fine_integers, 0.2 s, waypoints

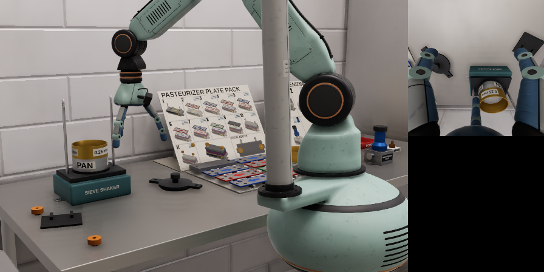R 420 281 190, -1 -1 -100, 51 86 -1, 142, tips 0 -82 147, 71 41 146, -71 41 146. Base. Camera -769 907 460, 79 -58 -20, -59 -81 0
41973,28116,18979,-8218,-30280,103,14210,0,-8168,14651,7109,4108,14629,-7119,4136,14639,0,0,0

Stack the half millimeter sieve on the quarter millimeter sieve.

42252,26119,18829,-8218,-30280,106,14210,0,-8219,14580,7041,4074,14592,-7110,4143,14630,-7,14,0
